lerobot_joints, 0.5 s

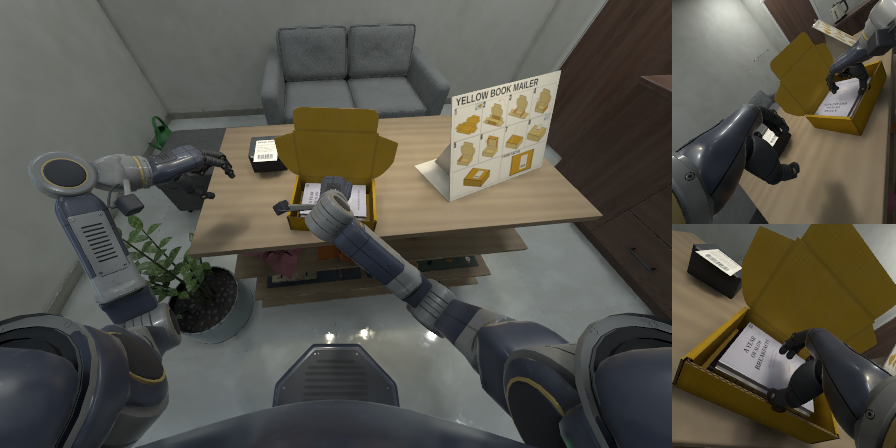R joints -5 34 -46 100 -21 -90 51, 522 16 71, 31 -2 -95, 95 -6 31, 58, tips 15 10 125, 24 83 125, 7 83 125, -10 40 66, -22 39 59. L joints 54 40 -23 101 73 -94 -37, 495 280 171, 31 -28 -91, -67 61 -42, 52, tips 15 -13 124, 23 -80 125, 6 -80 125, -10 -40 66, -22 -39 60. Torso joints 501. Base. Head 0 54. Camera 106 1 552, 58 0 -82, 0 -100 0
{"right_j1.pos": -5.1, "right_j2.pos": 33.5, "right_j3.pos": -46.4, "right_j4.pos": 99.5, "right_j5.pos": -20.7, "right_j6.pos": -89.7, "right_j7.pos": 51.1, "right_grip.pos": 61, "right_thumb_x.pos": 15.2, "right_thumb_y.pos": 10.0, "right_thumb_z.pos": 124.6, "right_index_x.pos": 24.1, "right_index_y.pos": 83.0, "right_index_z.pos": 125.4, "right_middle_x.pos": 6.5, "right_middle_y.pos": 83.2, "right_middle_z.pos": 125.4, "right_ring_x.pos": -10.0, "right_ring_y.pos": 40.2, "right_ring_z.pos": 65.9, "right_little_x.pos": -21.6, "right_little_y.pos": 39.4, "right_little_z.pos": 59.4, "left_j1.pos": 53.9, "left_j2.pos": 40.3, "left_j3.pos": -22.9, "left_j4.pos": 101.1, "left_j5.pos": 72.9, "left_j6.pos": -93.7, "left_j7.pos": -37.0, "left_grip.pos": 54, "left_thumb_x.pos": 14.7, "left_thumb_y.pos": -13.0, "left_thumb_z.pos": 123.9, "left_index_x.pos": 23.4, "left_index_y.pos": -79.7, "left_index_z.pos": 125.4, "left_middle_x.pos": 5.9, "left_middle_y.pos": -80.4, "left_middle_z.pos": 125.2, "left_ring_x.pos": -9.9, "left_ring_y.pos": -40.4, "left_ring_z.pos": 65.8, "left_little_x.pos": -21.6, "left_little_y.pos": -39.3, "left_little_z.pos": 59.5, "t1.pos": 501.2, "forward.pos": 0.0, "left.pos": 0.0, "turn_left.pos": 0.0, "pan.pos": 0.0, "tilt.pos": 54.5}

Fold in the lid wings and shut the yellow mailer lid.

{"right_j1.pos": 4.1, "right_j2.pos": 30.6, "right_j3.pos": -50.5, "right_j4.pos": 112.2, "right_j5.pos": -19.0, "right_j6.pos": -79.9, "right_j7.pos": 41.8, "right_grip.pos": 75, "right_thumb_x.pos": 15.1, "right_thumb_y.pos": 2.6, "right_thumb_z.pos": 124.3, "right_index_x.pos": 24.1, "right_index_y.pos": 90.8, "right_index_z.pos": 125.4, "right_middle_x.pos": 6.5, "right_middle_y.pos": 90.9, "right_middle_z.pos": 125.4, "right_ring_x.pos": -10.0, "right_ring_y.pos": 40.3, "right_ring_z.pos": 66.0, "right_little_x.pos": -21.4, "right_little_y.pos": 39.4, "right_little_z.pos": 59.4, "left_j1.pos": 53.8, "left_j2.pos": 40.4, "left_j3.pos": -22.9, "left_j4.pos": 101.2, "left_j5.pos": 72.9, "left_j6.pos": -93.7, "left_j7.pos": -36.9, "left_grip.pos": 54, "left_thumb_x.pos": 14.7, "left_thumb_y.pos": -13.1, "left_thumb_z.pos": 123.9, "left_index_x.pos": 23.4, "left_index_y.pos": -79.9, "left_index_z.pos": 125.4, "left_middle_x.pos": 6.0, "left_middle_y.pos": -80.6, "left_middle_z.pos": 125.3, "left_ring_x.pos": -10.0, "left_ring_y.pos": -40.5, "left_ring_z.pos": 65.5, "left_little_x.pos": -21.3, "left_little_y.pos": -39.4, "left_little_z.pos": 59.1, "t1.pos": 500.6, "forward.pos": -0.1, "left.pos": 0.0, "turn_left.pos": 0.0, "pan.pos": 0.0, "tilt.pos": 54.5}
